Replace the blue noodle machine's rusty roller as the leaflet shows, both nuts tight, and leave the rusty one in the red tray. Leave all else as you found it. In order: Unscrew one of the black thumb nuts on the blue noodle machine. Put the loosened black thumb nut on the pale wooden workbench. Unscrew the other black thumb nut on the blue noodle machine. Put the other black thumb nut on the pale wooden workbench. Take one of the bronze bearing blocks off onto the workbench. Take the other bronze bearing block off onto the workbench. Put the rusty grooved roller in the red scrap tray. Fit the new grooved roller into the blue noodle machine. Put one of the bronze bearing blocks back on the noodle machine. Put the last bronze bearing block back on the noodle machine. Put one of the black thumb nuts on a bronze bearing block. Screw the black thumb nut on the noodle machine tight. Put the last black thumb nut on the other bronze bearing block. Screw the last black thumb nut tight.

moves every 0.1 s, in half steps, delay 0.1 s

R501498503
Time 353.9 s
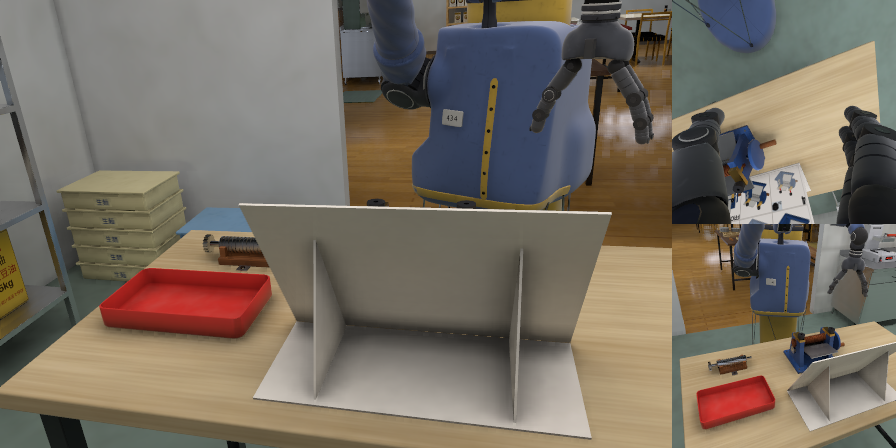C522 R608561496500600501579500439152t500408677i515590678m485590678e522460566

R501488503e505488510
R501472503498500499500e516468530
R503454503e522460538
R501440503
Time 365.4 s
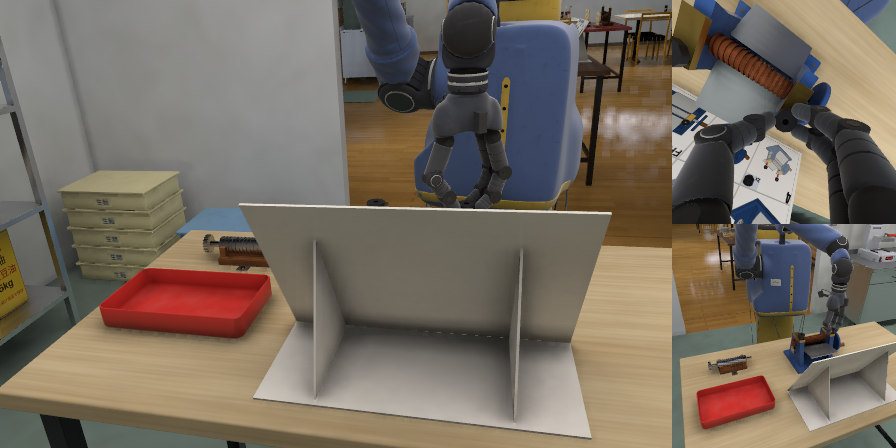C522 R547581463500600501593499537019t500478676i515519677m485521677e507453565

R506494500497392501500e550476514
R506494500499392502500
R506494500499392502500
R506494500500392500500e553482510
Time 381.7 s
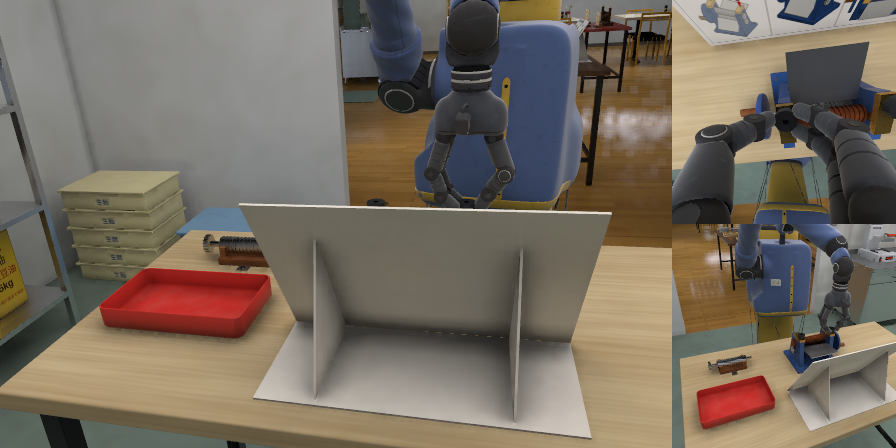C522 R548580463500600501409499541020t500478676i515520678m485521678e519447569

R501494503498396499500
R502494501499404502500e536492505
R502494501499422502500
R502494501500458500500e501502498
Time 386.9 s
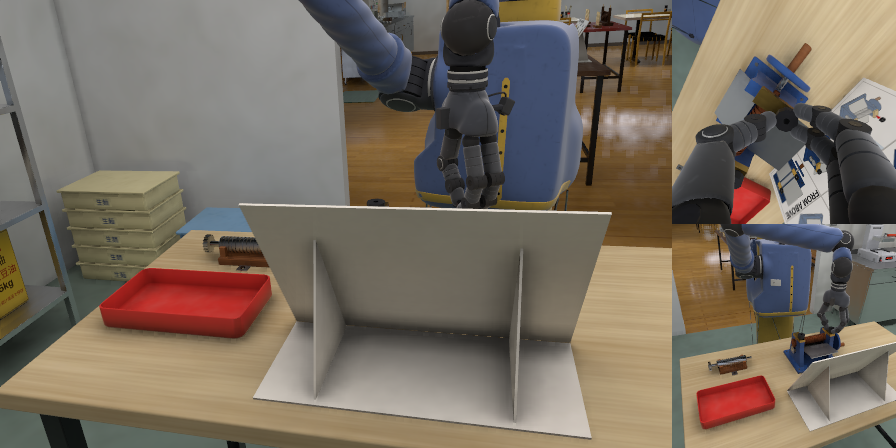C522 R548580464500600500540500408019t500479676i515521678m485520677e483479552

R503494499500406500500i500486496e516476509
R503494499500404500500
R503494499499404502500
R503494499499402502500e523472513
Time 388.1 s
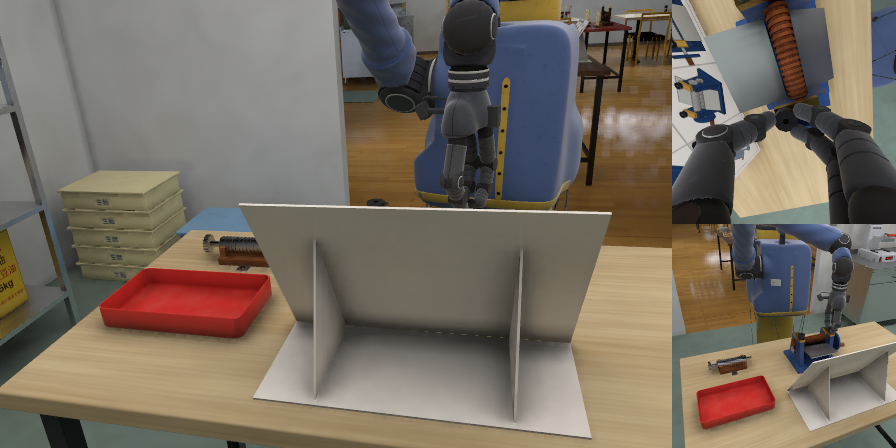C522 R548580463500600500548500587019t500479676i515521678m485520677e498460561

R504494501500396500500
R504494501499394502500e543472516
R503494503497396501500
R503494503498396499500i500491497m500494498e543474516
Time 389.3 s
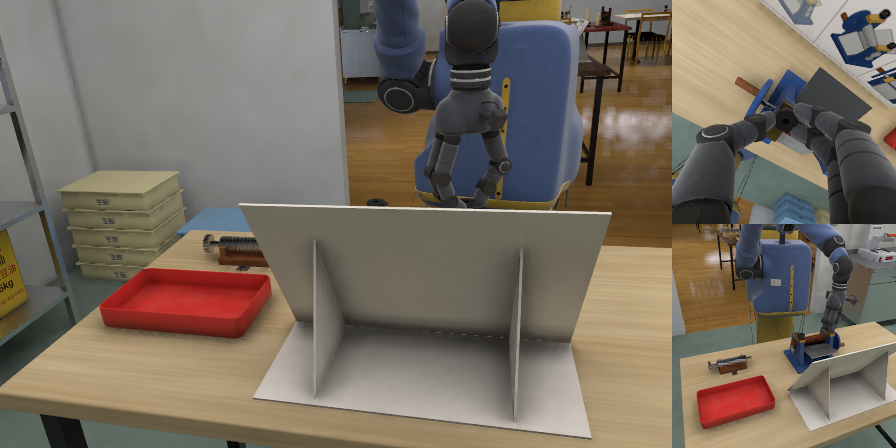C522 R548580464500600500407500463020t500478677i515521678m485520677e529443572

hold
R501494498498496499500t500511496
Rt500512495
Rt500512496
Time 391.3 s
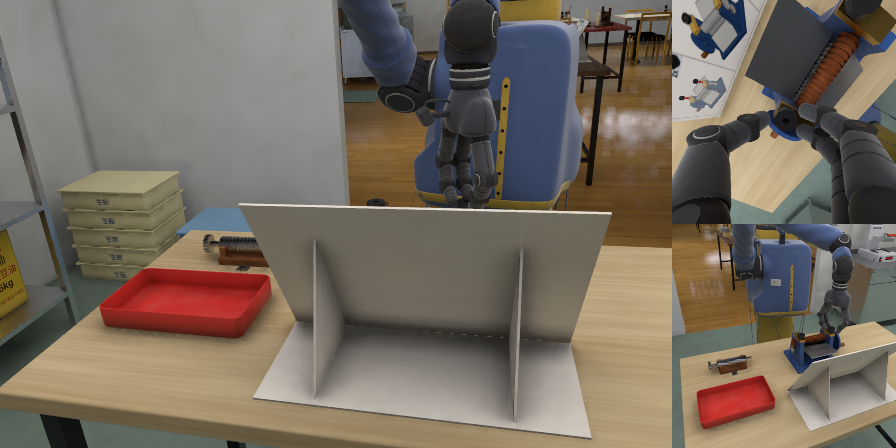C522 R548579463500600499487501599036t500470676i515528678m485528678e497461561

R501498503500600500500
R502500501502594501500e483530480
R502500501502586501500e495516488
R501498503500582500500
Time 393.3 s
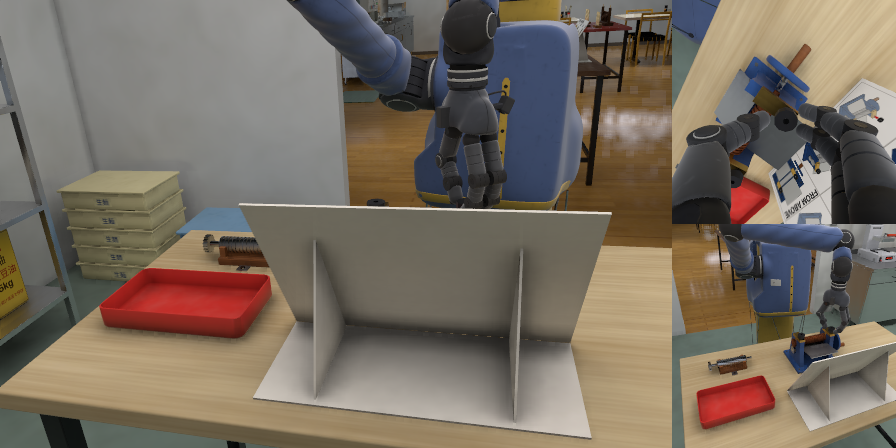C522 R548579464500600500535500406035t500470676i515528678m485528678e480483550

Rt500504500i500495500m500494500
Rt500504500i500495500m500495500
Rt500504500i500496500
Rt500502499i500498499m500496498
Rt500512496i500491497m500489496
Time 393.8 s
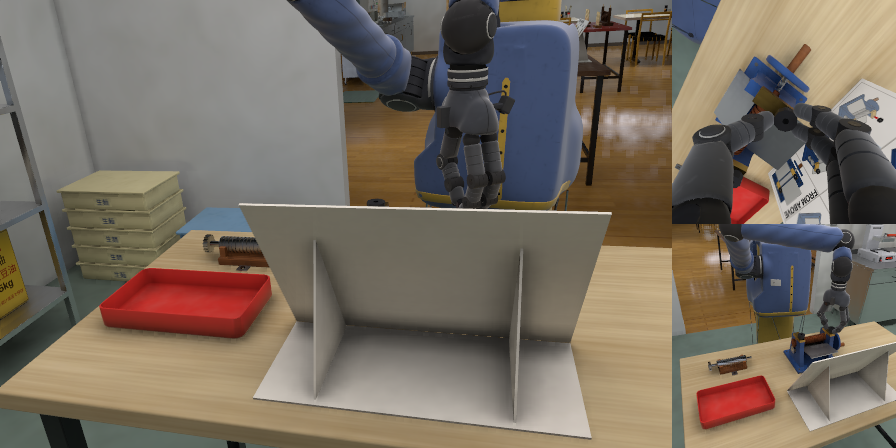C522 R548579464500600500535500406024t500476676i515522678m485522678e480483550

Rt500520492i500484494m500482493
R504498501500490500500t500522490i500482493m500481492e508490500
R504496501500468500500t500522491m500481493e518472510
R502496501499444502500t500521491
R502496501499422502500i500484494
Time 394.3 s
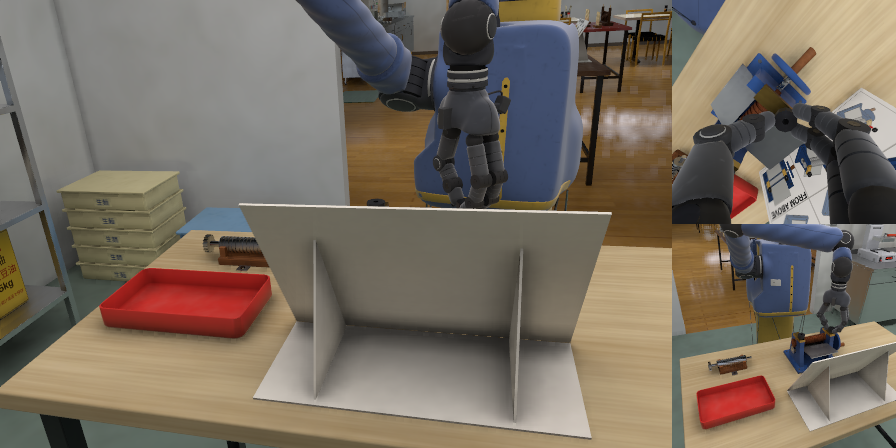C522 R548579464500600500546500411020t500477676i515520677m485520678e482480552

R502496501500408500500
R502496501500404500500
R503496499499402502500e520476508
R503496499499402502500t500520492m500483494
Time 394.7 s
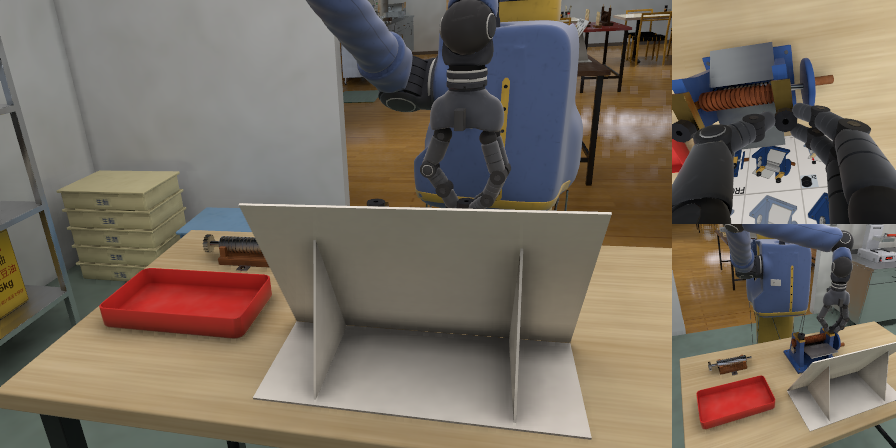C522 R547579463500600500594500467020t500477676i515520677m485520678e484476554

R504496501499402502500e522474511
R504496499500402500500
R504496499499402502500i500485495e526472510
R504496501499402502500t500520492
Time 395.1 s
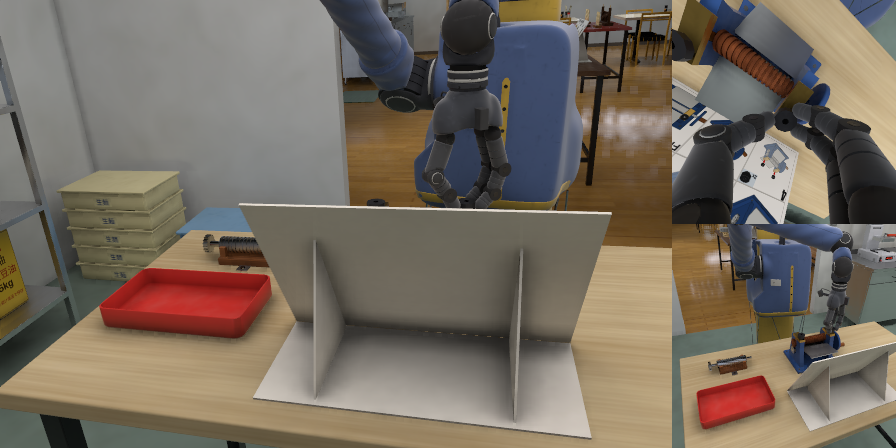C522 R547579463500600500591500541020t500477676i515520677m485520678e489469557

R504496499499400502500m500484494e529472513
R504496499500398500500t500519492i500486495
R504494501500398500500e533470514
R504496501498398499500
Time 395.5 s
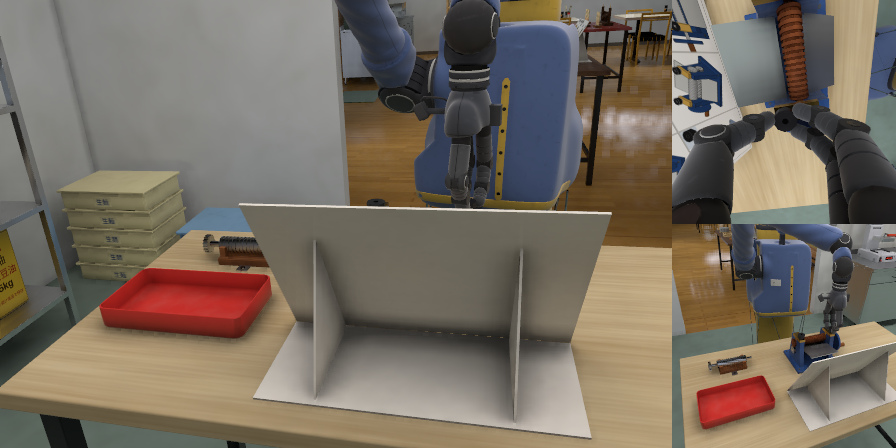C522 R548579463500600501536499593021t500477676i515520678m485520678e496462560

R504494501497396501500
R504494501499396502500t500518493i500486495m500485495e541470515
R504494501499398502500
R504494501498396499500
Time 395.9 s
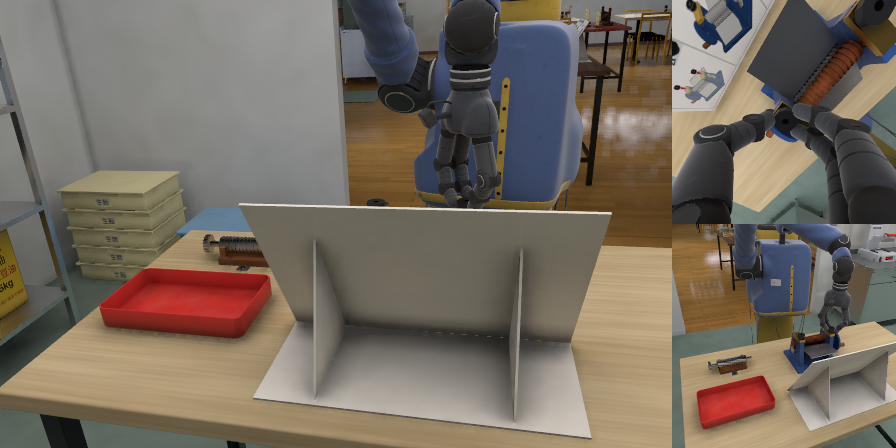C522 R548579463500600501458499591021t500477676i515520678m485520678e505455564

R504494501498394499500
R504494501497392501500t500517493i500487495e550474515
R504494501499392502500
R504494501500392500500
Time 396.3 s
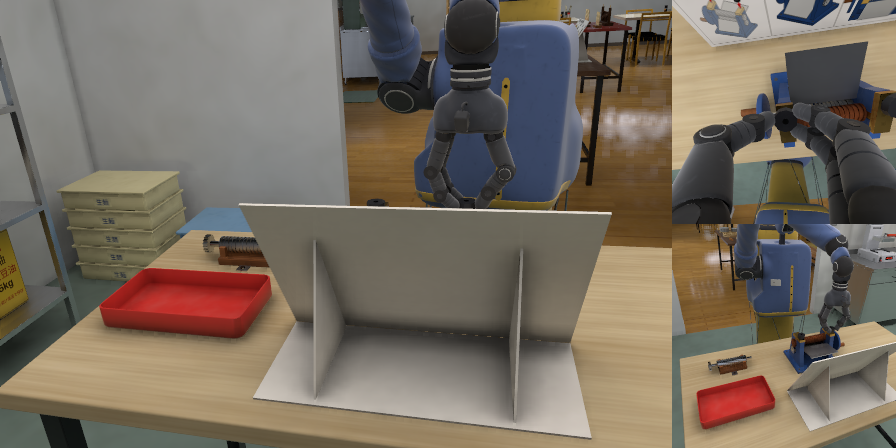C522 R548579463500600500409500541021t500477676i515520678m485520678e514449568

R504494501500394500500
R501496503498392499500
R501496503498404499500
R501492503500444500500
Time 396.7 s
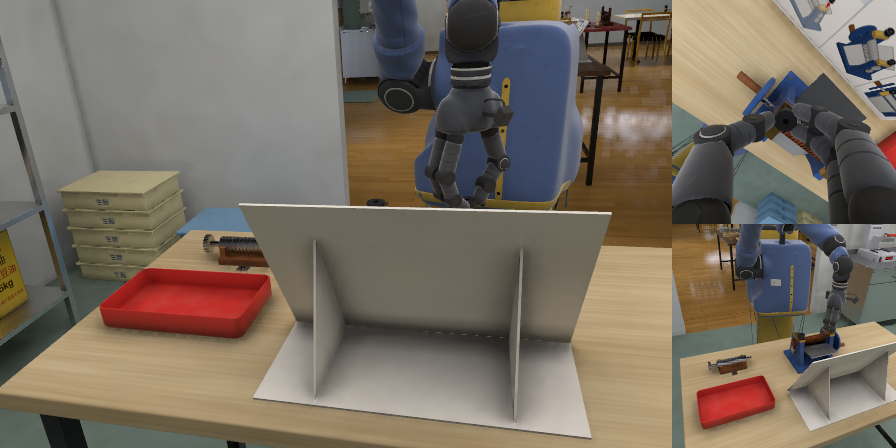C522 R548579464500600500413500452021t500477676i515520678m485520678e525444571

R502490501
Re491504495
hold
hold
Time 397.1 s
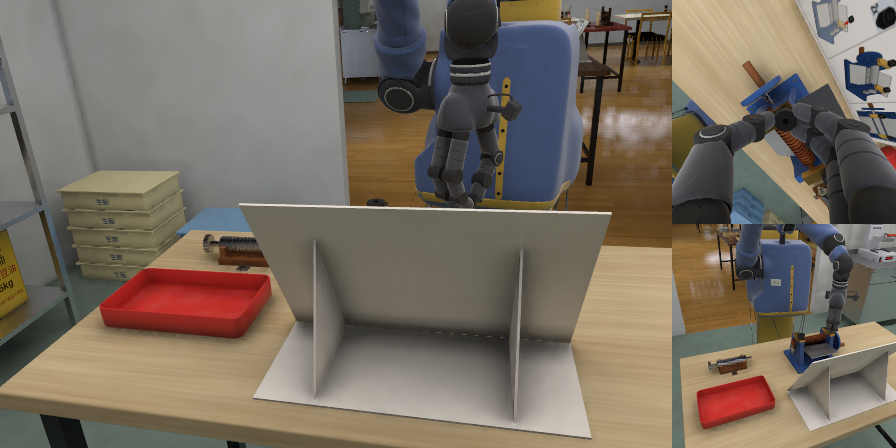C522 R548578463500600500421500438021t500477676i515520678m485520678e528443572

hold
hold
R503494503499502502500
R503480503500516500500e471506497
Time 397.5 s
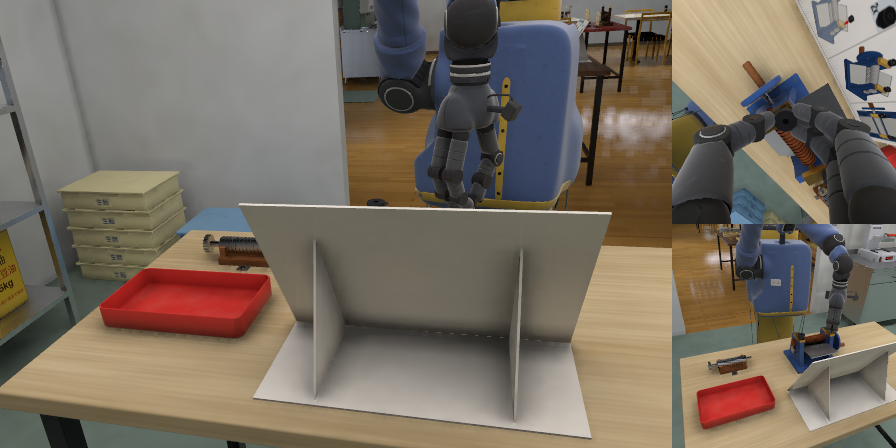C522 R548578464500600500421500439021t500477676i515520678m485520678e528443572

R505466506500536500500e437514495
R506472523500562500500e421518497
R512486543500584500500e404530493
R517494553500594500500e404534493
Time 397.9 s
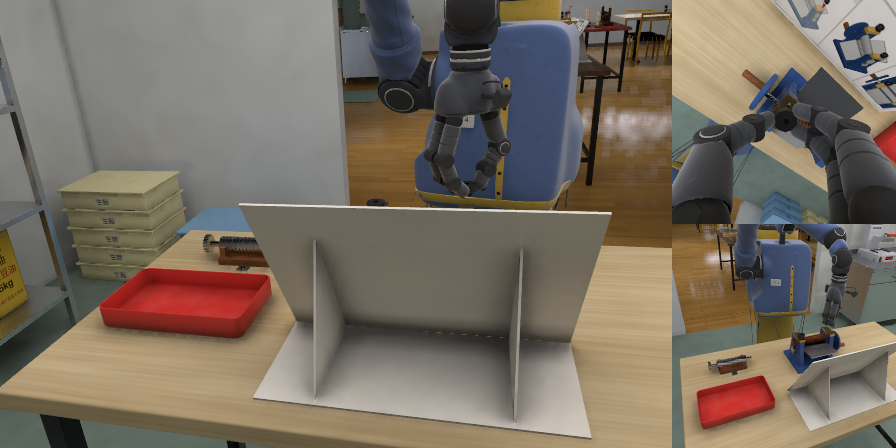C522 R549573467500600499404500471021t500477676i515520678m485520678e516444573

R517496553503594499500
R518498552503590499500
R518500550502588501500
R516500549502588501500e461516503
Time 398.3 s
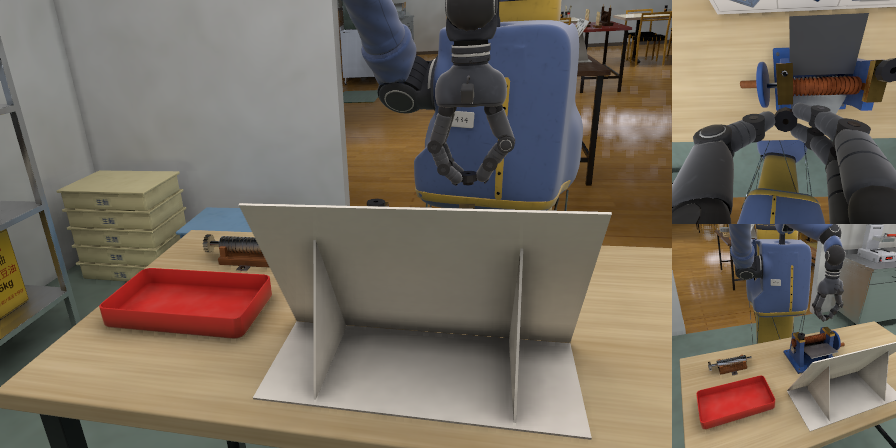C522 R552572477501600499406501533021t500477676i515520678m485520678e498450574

R516500551502588501500
R516498551502588501500
R516498549503586499500
R515500547501584498500e464520501
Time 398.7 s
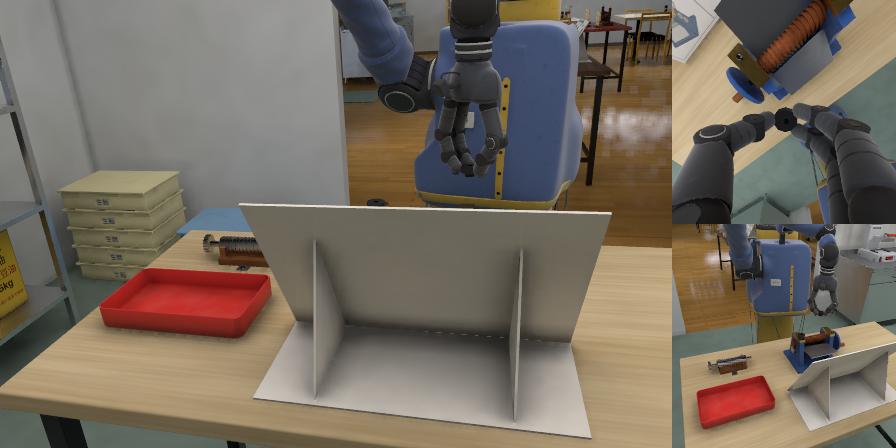C522 R555572490500600499454501589021t500477676i515520678m485520678e489453575

R515504547502584501500e470516501
R514508542502584501500e471522493
R512516535503586499500e471528487
R510526528501586498500e472532483
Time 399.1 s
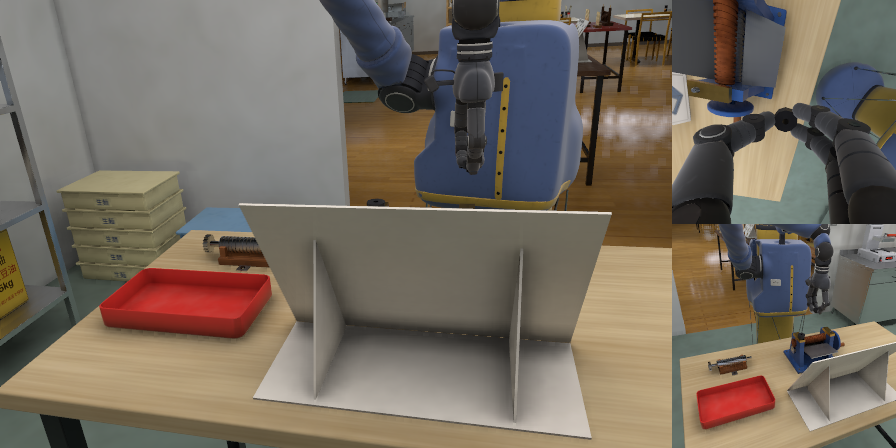C522 R557573498500600499510501600021t500477676i515520678m485520678e481458576

R508536521500586500500e474538475
R507546517503586499500e477544468
R507556511503588499500e476550461
R503564503500588500500e478556457
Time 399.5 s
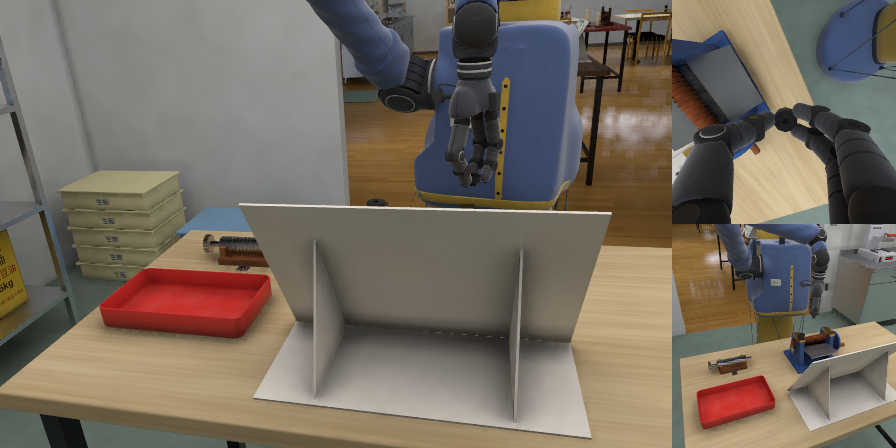C522 R559583504500600500575500566021t500477676i515520678m485520678e476465571

R502568501500588500500e480558458
R502568501500590500500e481558461
R504568501500582500500e483558461
R504572501500566500500e485558462
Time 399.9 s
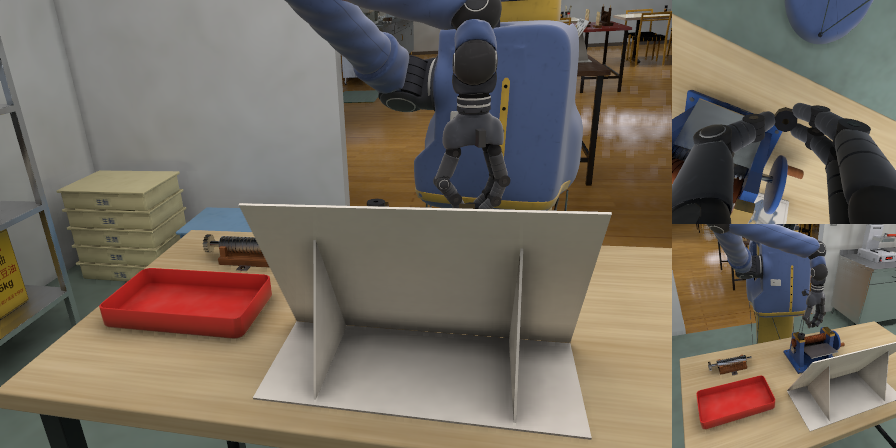C522 R559599504500600500600500503021t500477676i515520678m485520678e472477562

R502566501500544500500e487550469
R501552503500522500500e490538478
R501530503
R504512501
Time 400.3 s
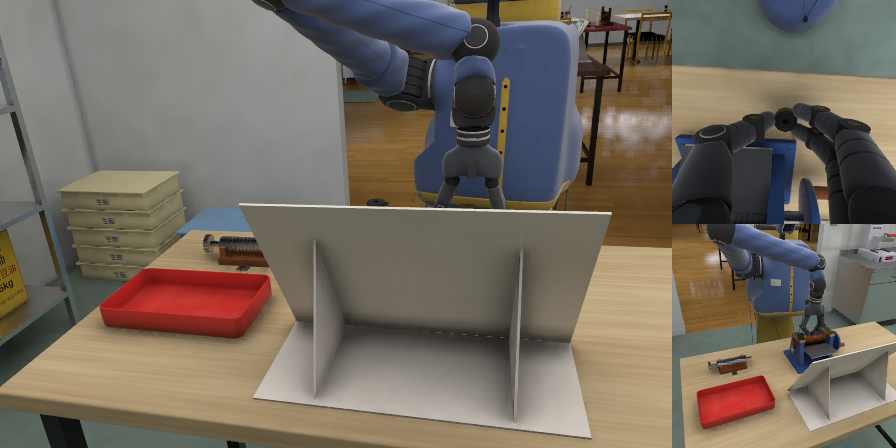C522 R559612504500600501597500475021t500477676i515520678m485520678e470487555

hold
hold
hold
R499508502498500499500
R499518502
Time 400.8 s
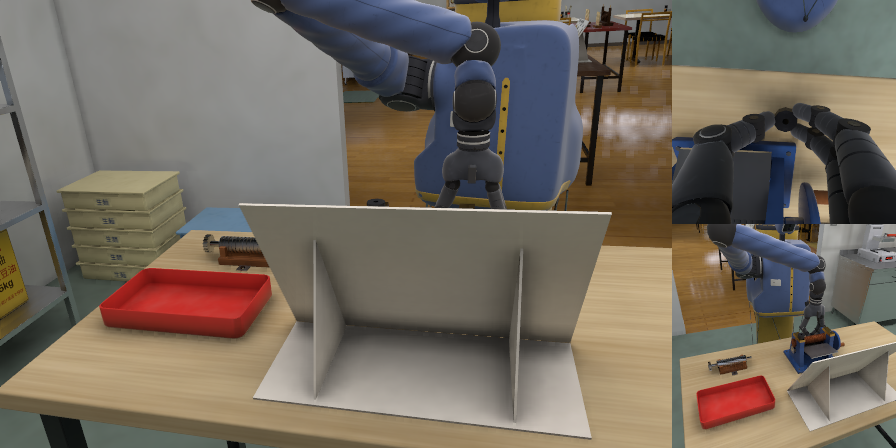C522 R559613504500600500597500476021t500477676i515520678m485520678e470489554

R500520500
R502516501
R502510501
hold
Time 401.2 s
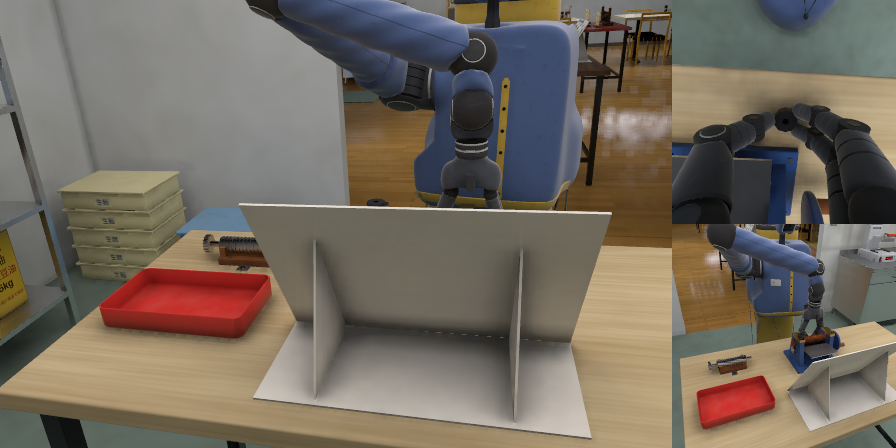C522 R559617504500600500597500476021t500477676i515520678m485520678e469491553

Rt500519492i500486495m500484494
hold
Rt500515495i500489497m500487496
R501504503499500502500t500505499i500496499m500496499
Rt500499500i500501500m500501500
Rt500498500i500502500m500502500
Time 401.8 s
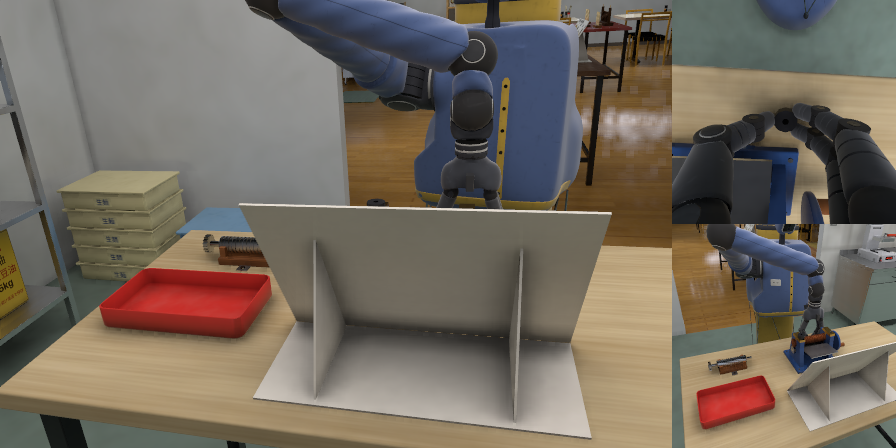C522 R559617504500600499597500476021t500477676i515520678m485520678e469491553

Rt500497500i500503500m500503500
Rt500496500i500504500m500504500
Rt500491500i500509500m500510500
Rt500490501i500510501m500511501
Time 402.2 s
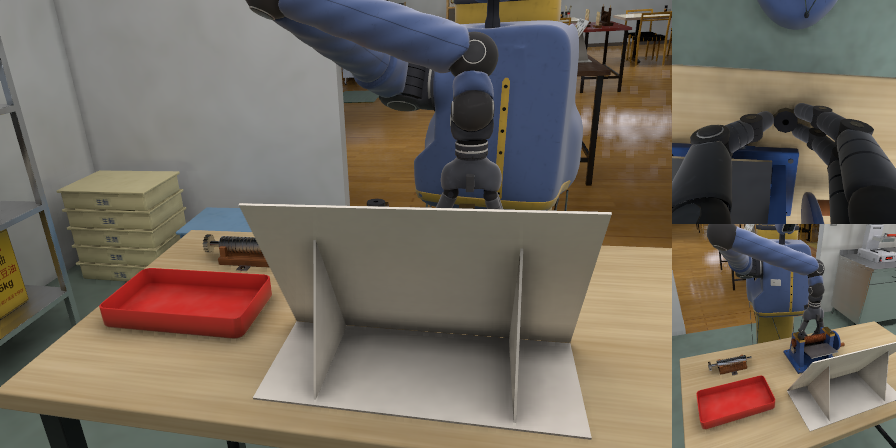C522 R558617504500600499597500476026t500474676i515523677m485523678e469492553

R504500501t500491501i500510501m500511501
Rt500493501
R502498501t500499501i500503501m500503501
R502484501t500506499i500496500m500495499
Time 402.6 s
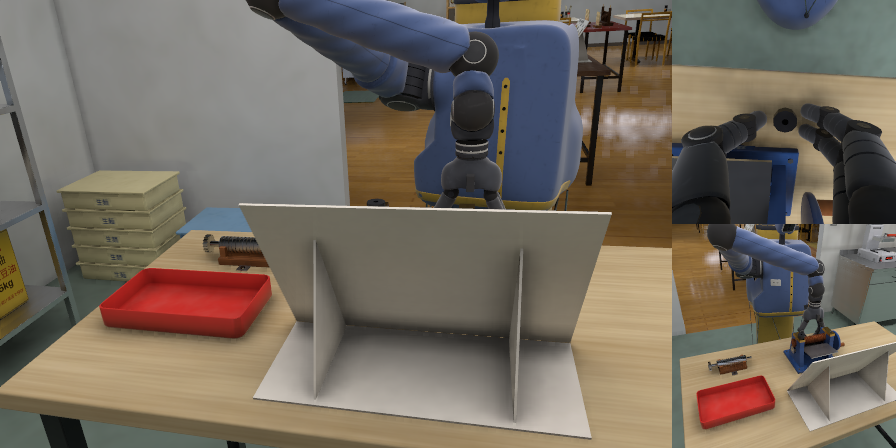C522 R559617504500600499597500476045t500465676i515532678m485532678e469491552

R503464503t500516496i500488498m500487497
R503440503500502500500t500524492i500481495m500480495e499466525
R501422503500508500500t500497501i500503501m500503501e501456532
R502406501500522500500i500509502e501454536
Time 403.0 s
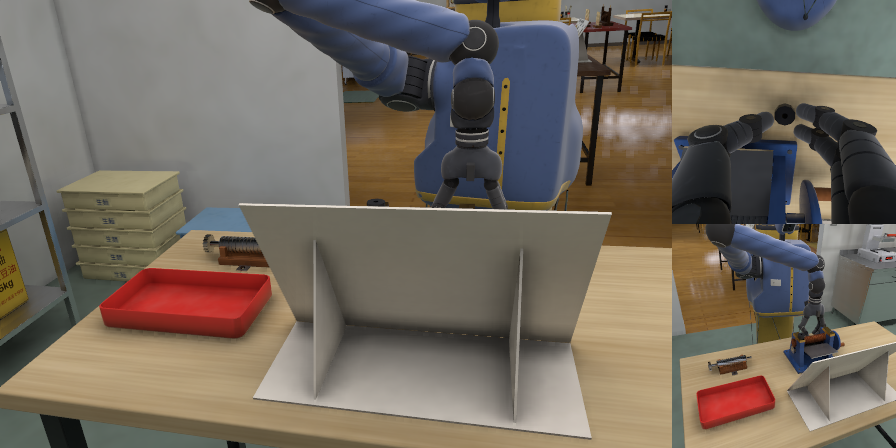C522 R559610504500600499597500475020t500479673i515522676m485521676e469487556

R502394501500538500500e501454538
R500388500502550501500e503454539
R493388496503556499500e503458539
R474402482501566498500e495470536
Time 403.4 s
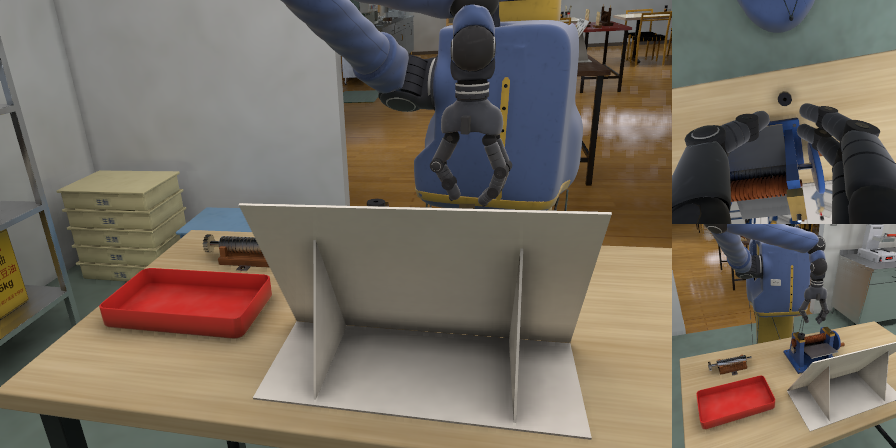C522 R558588504500600499587499451039t500469676i515530678m485530678e469476565

R451420468500576500500e496468539
R431450453502578501500e512448548
R415476442502578501500e524438549
R410490439500576500500e508470530
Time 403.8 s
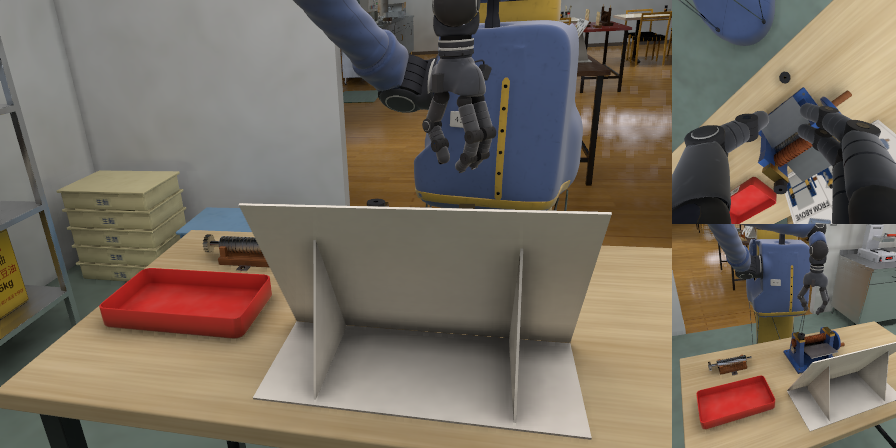C522 R548571497500600500548499412040t500468676i515530678m485530678e470466575

R406496437498574499500e484510503
R406500439497572501500e476528490
R409500442499570502500e479530485
R425500452499560502500e484526483
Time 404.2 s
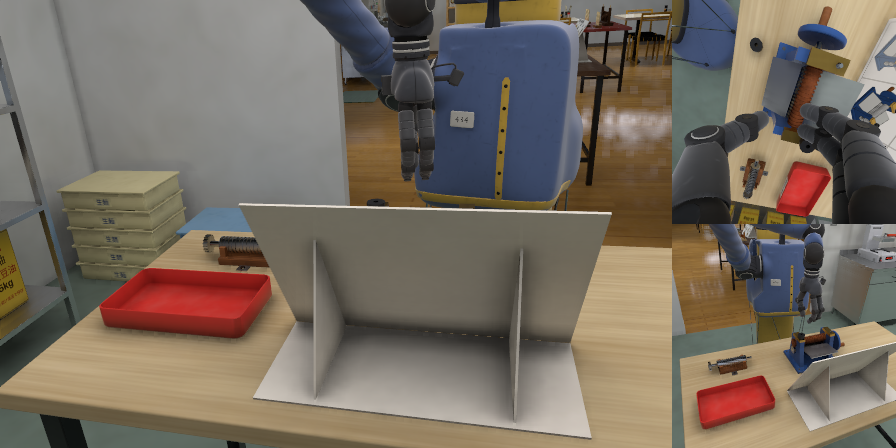C522 R527570483501600500492500400040t500468676i515530678m485530678e469465578

R440502458499550502500e497510489
R462510474497532501500e510496495
R483518486497516503500e506500495
R495512496
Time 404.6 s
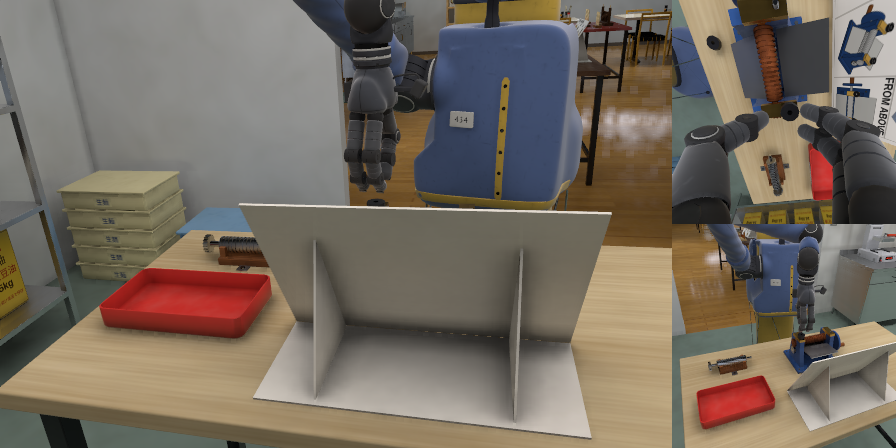C522 R513571474501600500456501410040t500468676i515530678m485530678e468467576

R500504500
R502500501500500500500
R504498501
R504498501
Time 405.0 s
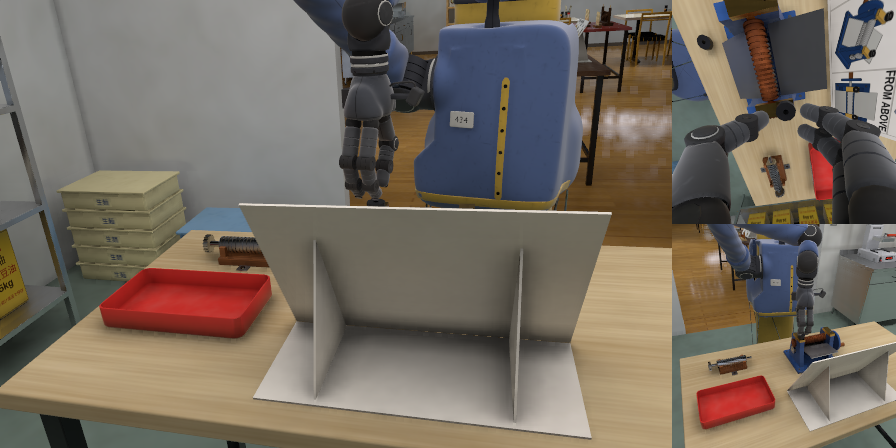C522 R511573473500600499454499411040t500468676i515530678m485530678e468467575

R504512499
R504526499502500501500
R504532499
R503528499
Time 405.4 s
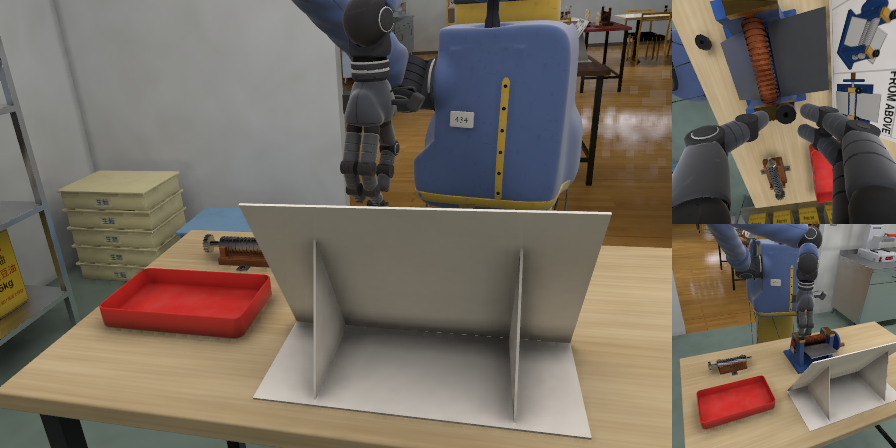C522 R512576473500600500453500412040t500468676i515530678m485530678e468469574

R502514501
hold
R504498501
hold
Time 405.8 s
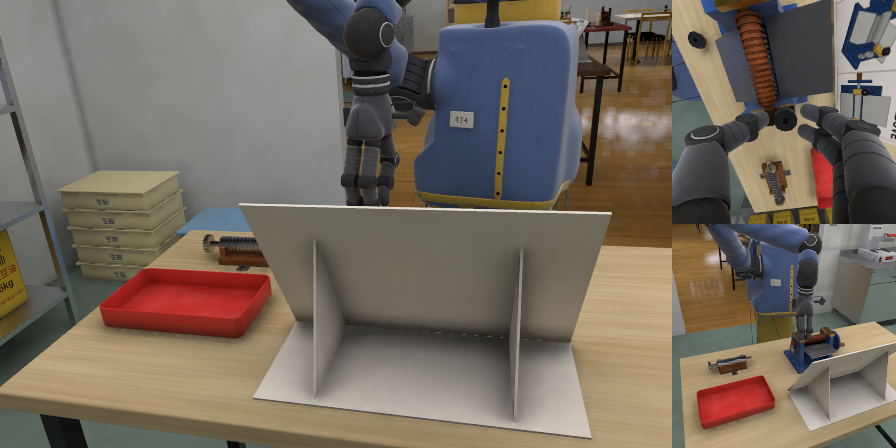C522 R512580473500600500453500412040t500468676i515530678m485530678e467471572

Rt500503500i500497500m500497500
Rt500511500i500489500m500488500
Rt500511500i500489500
Rt500501500i500499500m500498500
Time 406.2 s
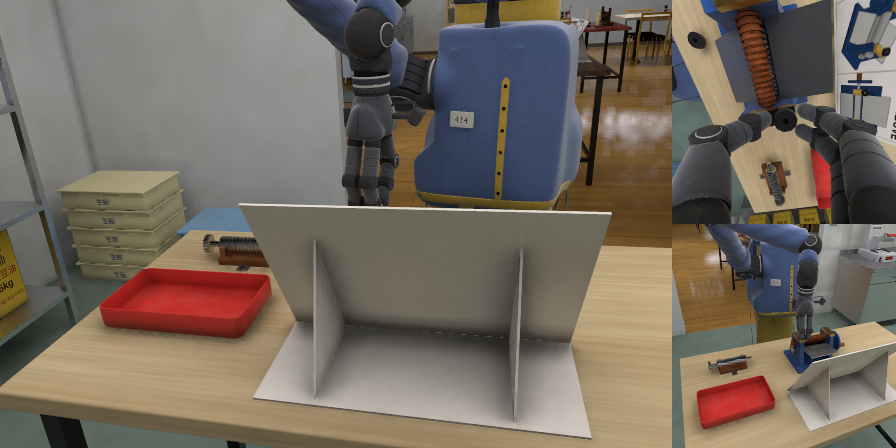C522 R512580473500600500453500412032t500472676i515527678m485527678e467471572

Rt500508497i500494498m500494498
Rt500518492i500487495m500486494
Rt500520492i500485495m500484494
R502496501500490500500t500517493i500488496m500486495e504496501
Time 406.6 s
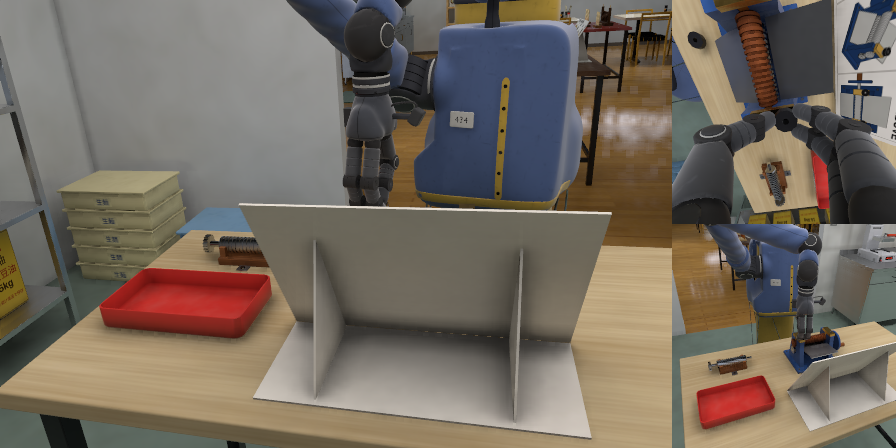C522 R512580473500600500453500412020t500478675i515520677m485521677e467471572

R502496501500476500500t500517494e508492502
R502496501499460502500t500518493i500488496
R502496501499442502500t500517494i500489496m500487496
R502496501500424500500t500518493i500488496m500486495e517482505
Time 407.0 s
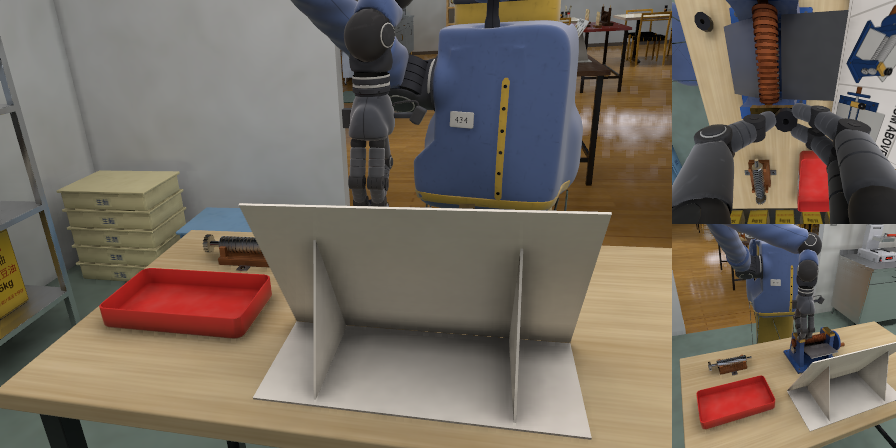C522 R512580473500600500470500405019t500478675i515519677m485520677e468469573

R502496501500410500500t500521491i500485495m500483494
R502494501500404500500t500524490i500483494m500482493e525474508
R502496501500400500500t500524489m500481493
R503496499499402502500i500483493e527474506
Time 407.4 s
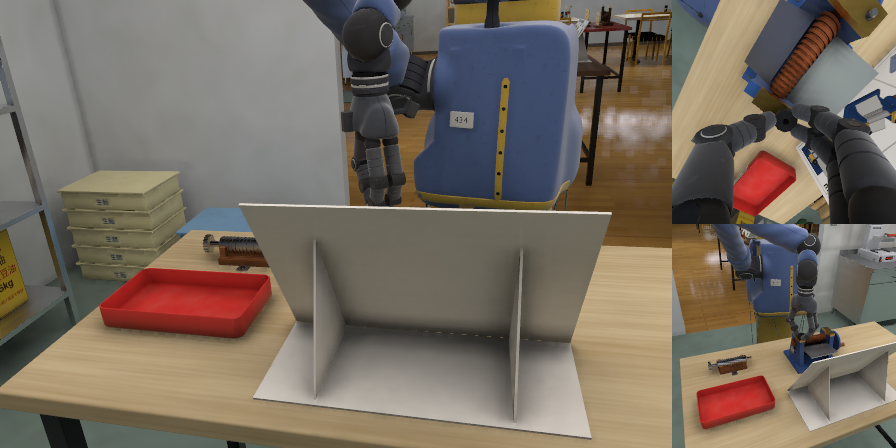C522 R511580473500600501543500410018t500479676i515519677m485520677e473464575

R503494499499402502500
R503494499499400502500e532474506
R503494499500400500500e536472507
R503494499500400500500
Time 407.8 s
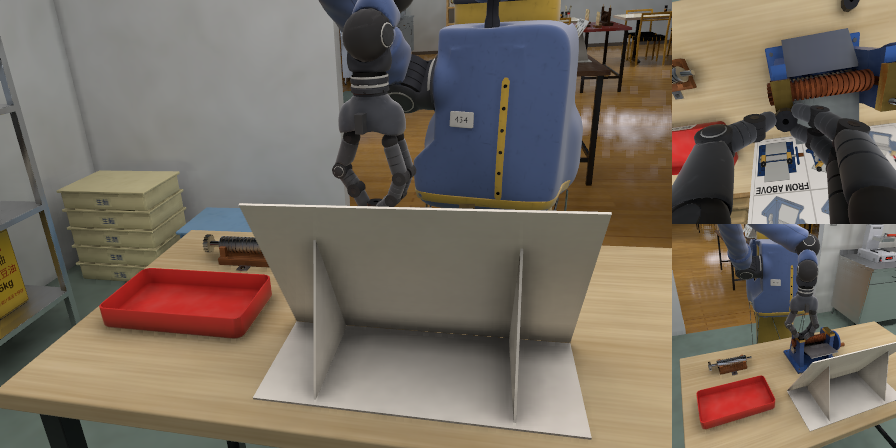C522 R511580473500600500594500465018t500479676i515519677m485520677e480458577

R504494499497398501500e538476506
R504494499497398501500
R504494499500398500500e544476501
R504494499500398500500
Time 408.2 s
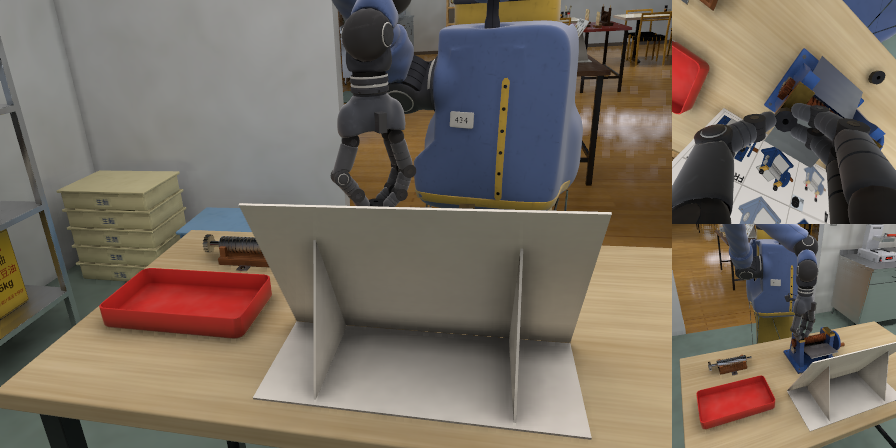C522 R511580472500600500591500541018t500479676i515519677m485520677e488452579

R506494500499400502500
R506494500499404502500
R506494500499408502500e523492499
R506494500498406499500e505500497
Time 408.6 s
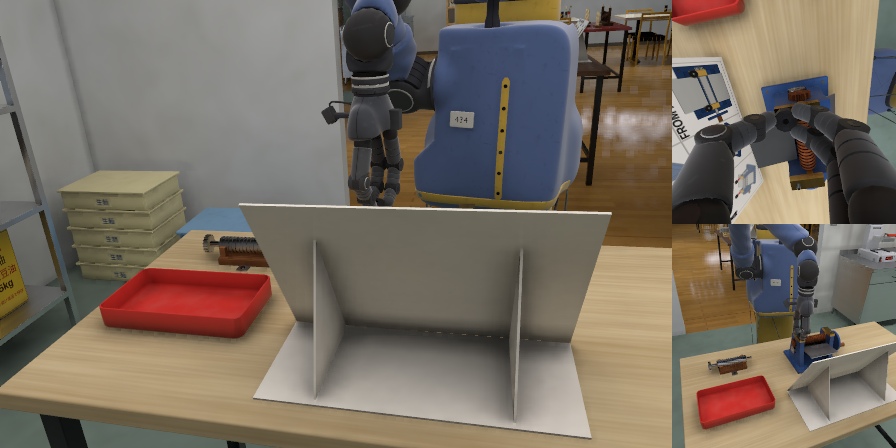C522 R511580472500600501538499592018t500479676i515519677m485520677e498446579

R506494502500406500500e499502497
R506494502499406502500e497502497
R506494502499406502500e497504497
R506494502500406500500e497504497
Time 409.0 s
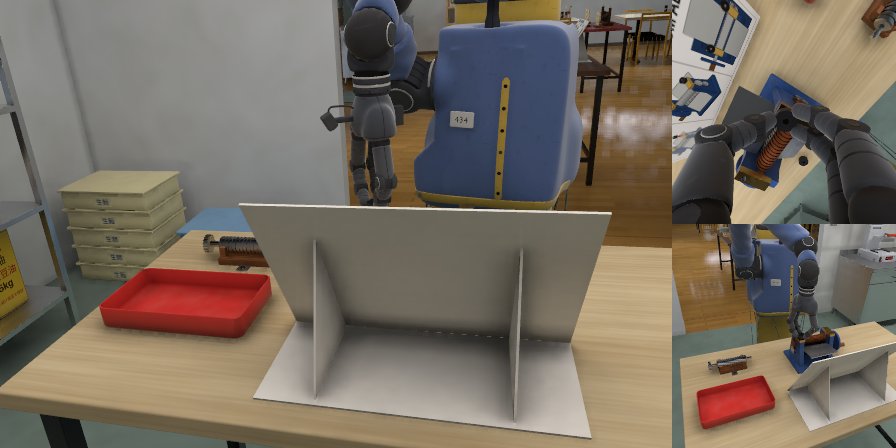C522 R512580472500600500467500594018t500479675i515519677m485520677e499446579

R506494502500406500500e497504497
R504494501500408500500e496502499
R503494503500406500500e496502499
R503494503500406500500e494502498
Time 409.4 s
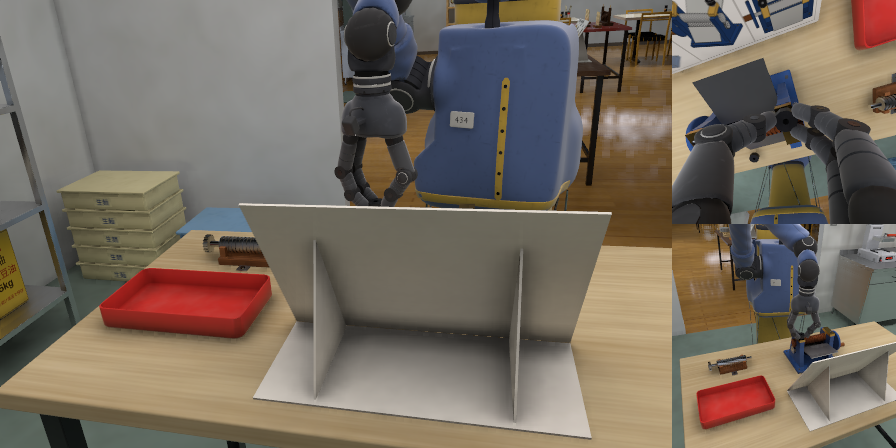C522 R512580472500600500413500549018t500479675i515519677m485520677e500446580

R503494503500406500500e494504498
R503494503500406500500e496504499
R503494503499408502500e497504497
R502494501499410502500e495502496
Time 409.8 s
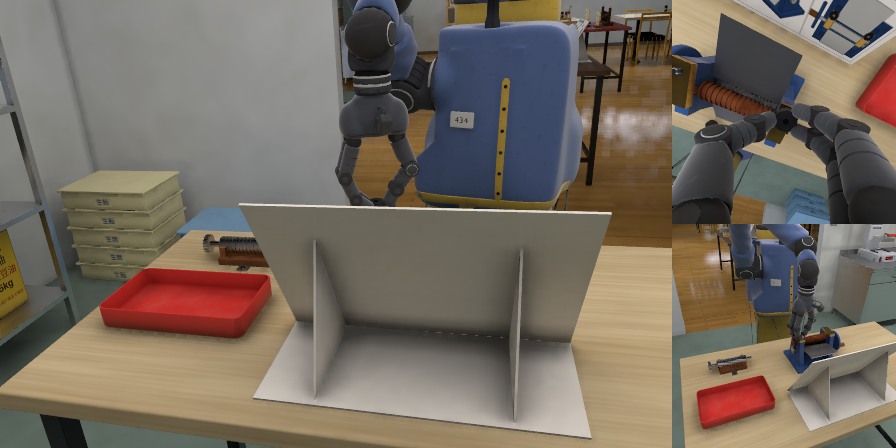C522 R512580473500600500402500479018t500479675i515519677m485520677e500446580

R502494501500442500500
hold
R502494501500498500500t500522490i500484493m500483493
Rt500517493i500488495m500487495
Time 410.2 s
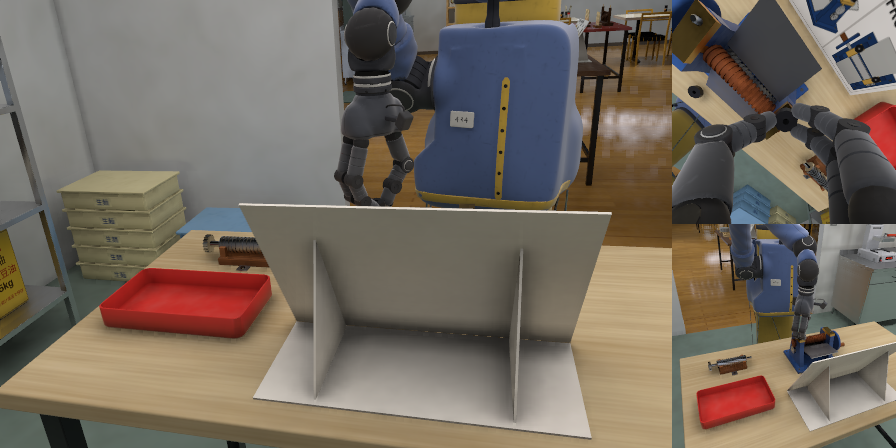C522 R512580473500600500415500447018t500479675i515519677m485520678e500445580

Rt500515494i500489496m500489496
R504494501500502500500t500506498i500496499m500496499e487510496
R504494499500508500500t500499500i500501500m500501500e475514494
R503496499500522500500t500498500i500501500m500501500e457524491
R502496501500540500500t500497500i500503500m500502500e451530489
